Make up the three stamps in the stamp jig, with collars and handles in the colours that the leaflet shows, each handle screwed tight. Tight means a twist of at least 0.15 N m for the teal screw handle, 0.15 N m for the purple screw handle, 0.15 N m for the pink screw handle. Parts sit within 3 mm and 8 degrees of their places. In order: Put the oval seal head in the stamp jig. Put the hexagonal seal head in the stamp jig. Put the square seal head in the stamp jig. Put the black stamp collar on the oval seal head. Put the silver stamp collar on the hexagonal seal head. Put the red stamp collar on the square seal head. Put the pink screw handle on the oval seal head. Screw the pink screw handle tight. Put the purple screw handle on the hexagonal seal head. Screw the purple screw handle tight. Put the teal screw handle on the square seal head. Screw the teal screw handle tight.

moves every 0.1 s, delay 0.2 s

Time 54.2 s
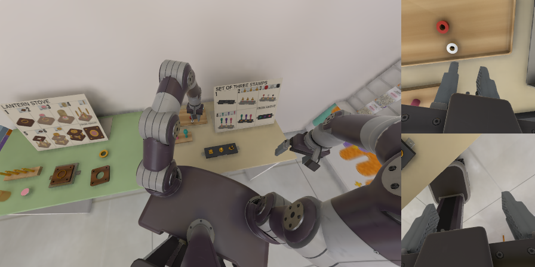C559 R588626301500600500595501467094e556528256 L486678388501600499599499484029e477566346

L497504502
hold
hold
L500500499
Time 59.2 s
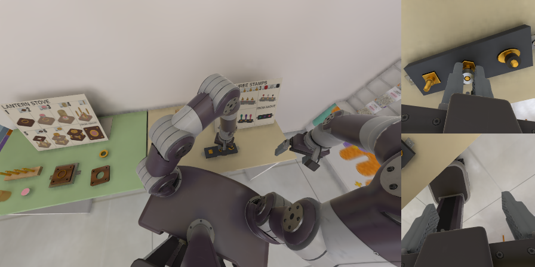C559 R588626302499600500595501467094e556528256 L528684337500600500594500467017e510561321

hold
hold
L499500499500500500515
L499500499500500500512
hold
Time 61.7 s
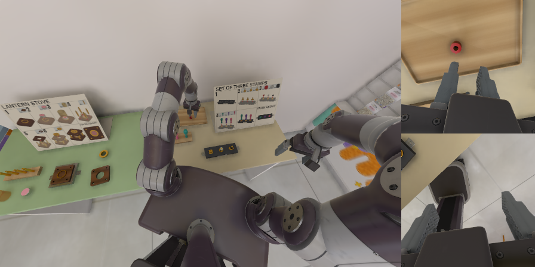C559 R588626301500600500595501467094e556528255 L483678395500600499596499473029e475569349

L498504502501500501500
hold
hold
L500505499
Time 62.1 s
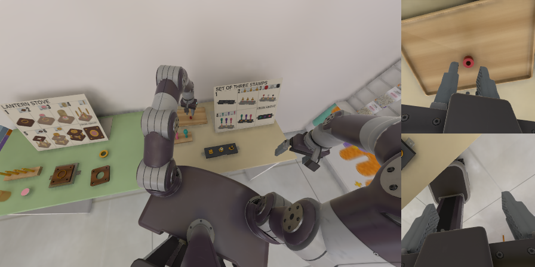C559 R588626301500600500595501467094e556528255 L479680400500600500596500473029e473573352

L500511499
L500518500
L501521500
L501517499
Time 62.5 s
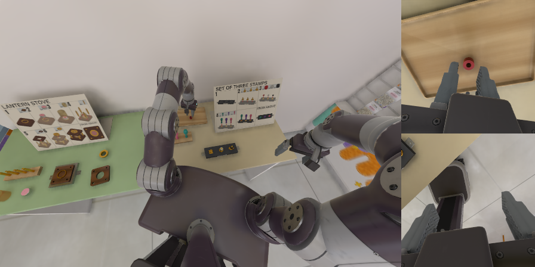C559 R588626301500600500595501467094e556528256 L479683400500600500596500473029e473575353

L500509499
L500504499
L500501499501500500483
hold
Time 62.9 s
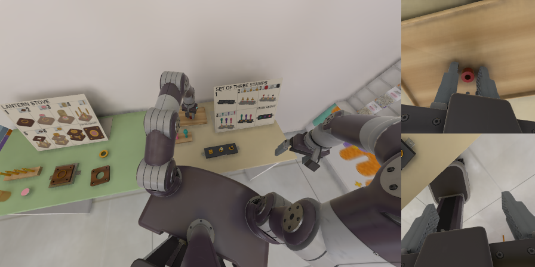C559 R588626301500600500595500467094e556528255 L479690400500600500596500473029e474580354

L500499499
hold
L499498499
L499491499
L500483498
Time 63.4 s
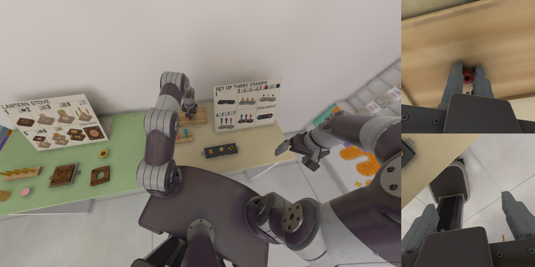C559 R588626301500600500595501467094e556528255 L479691400500600500596500473018e474581354

L503470493
L507462485
L514468472499500500500
L520480459
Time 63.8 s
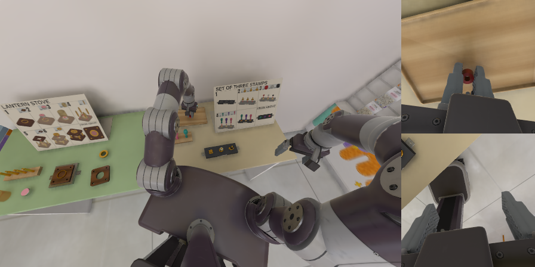C559 R588626301500600500595500467094e556528255 L480684399500600501596500473018e474574352

L524490451
L526497447
L527500446
L526500446
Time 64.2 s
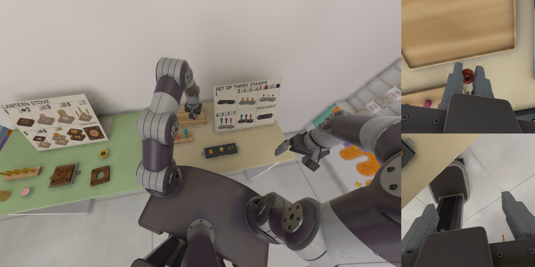C559 R588626301500600500595500467094e556528256 L488674383500600501596501474018e479561342

L526499446499501499500
L526500445
L525500447
L524500450
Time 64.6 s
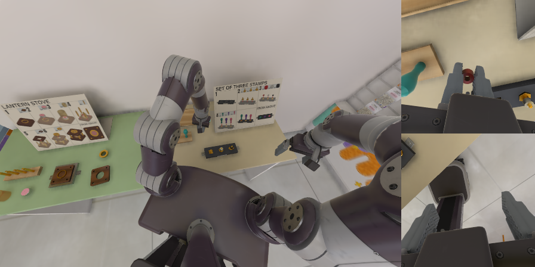C559 R588626301500600500595500467094e556528256 L501674358500600502596501473018e489553329

L520502457
L516505467
L509508480
L503508491
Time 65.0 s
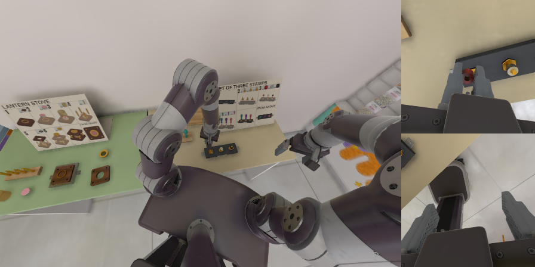C559 R588626302500600500595500467094e556528256 L510675340500600502596501473018e496551321

L500505497
hold
L500500499
hold
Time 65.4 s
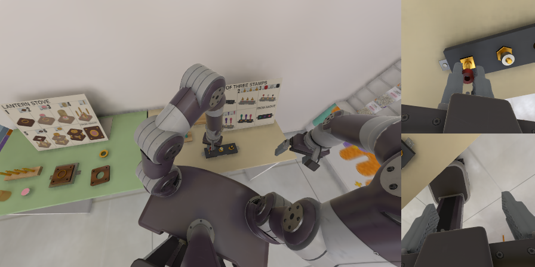C559 R588626302500600500595501467094e556528256 L512678335500600501596500473018e499553320

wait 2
L499500499
L499502497
L499504496499501500500
L499505498
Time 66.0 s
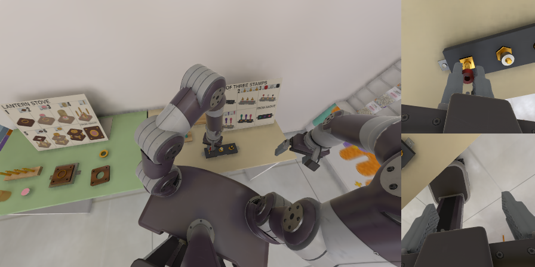C559 R588626302500600500595501467094e556528256 L513678334500600501596500473018e500554320

L500505499500500500500
L500504499
L499504499
L499505500
